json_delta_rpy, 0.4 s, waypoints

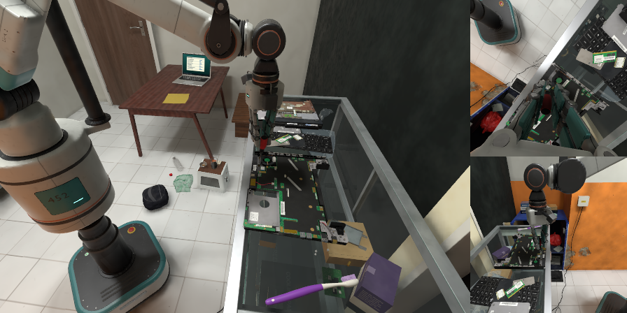R 531 540 1104, 1 0 -100, 37 93 0, 20. Camera 910 151 1462, -62 48 -63, 61 79 0

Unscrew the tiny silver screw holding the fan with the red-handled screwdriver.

{"arm": {"position": {"x": -0.6, "y": -0.5, "z": -2.8}, "rotation": {"roll": -0.1, "pitch": 0.5, "yaw": 50.7}, "grip": 0.00}}
